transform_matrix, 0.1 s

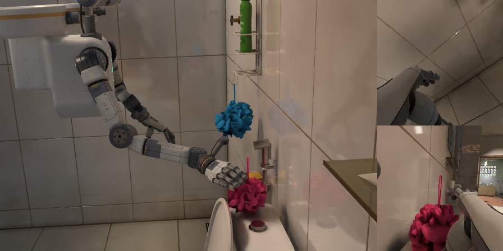R 535 -518 76, 66 -49 -57, -8 -80 60, 96, tips 16 -36 106, 21 130 107, 4 130 108, -13 131 105, -30 124 85. L 262 118 6, 0 0 -100, -100 0 0, 96, tips 15 12 123, 21 -106 124, 4 -106 125, -13 -107 122, -28 -104 102. Camera 338 -1730 627, 3 96 -28, 100 -4 -4
right matrix: 0.748 -0.079 0.659 0.535 0.348 -0.798 -0.492 -0.518 0.565 0.597 -0.570 0.076; gripper: 0.096; thumb: 0.016 -0.036 0.106; index: 0.021 0.130 0.107; middle: 0.004 0.130 0.108; ring: -0.013 0.131 0.105; little: -0.030 0.124 0.085
left matrix: 0.000 -1.000 0.000 0.262 -1.000 0.000 0.000 0.118 0.000 0.000 -1.000 0.006; gripper: 0.096; thumb: 0.015 0.012 0.123; index: 0.021 -0.106 0.124; middle: 0.004 -0.106 0.125; ring: -0.013 -0.107 0.122; little: -0.028 -0.104 0.102

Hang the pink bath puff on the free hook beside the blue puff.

right matrix: 0.748 -0.079 0.659 0.540 0.348 -0.798 -0.492 -0.522 0.565 0.597 -0.570 0.071; thumb: 0.015 -0.037 0.106; little: -0.031 0.125 0.083
left matrix: 0.000 -1.000 0.000 0.262 -1.000 0.000 0.001 0.118 -0.001 0.000 -1.000 0.006
